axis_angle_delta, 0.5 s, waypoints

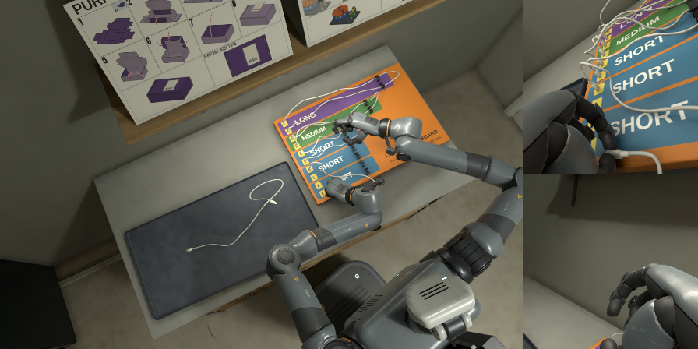R 568 -257 212, 30 59 -75, 88 12 45, 13, tips 18 26 108, 26 67 109, 6 44 75, -13 40 67. L 452 -165 27, 0 5 -100, -97 -23 -1, 0, tips 16 -38 106, 25 -54 108, 6 -44 64, -13 -42 57. Base. Camera 286 218 1508, 25 -14 -96, -63 -77 -5

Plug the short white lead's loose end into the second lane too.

right position: 0.0 0.0 0.0; rotation: 0.49 0.79 0.36 0.1; gripper: 1.3; thumb: 0.0 0.0 0.0; index: 0.0 0.0 0.0; middle: 0.0 0.0 0.0; ring: 0.0 0.0 0.0
left position: 3.5 2.2 9.7; rotation: -0.77 -0.60 0.22 31.2; thumb: 0.3 -0.9 -0.4; index: -0.1 1.0 -0.6; middle: 0.0 0.0 0.1; ring: 0.0 0.0 0.0
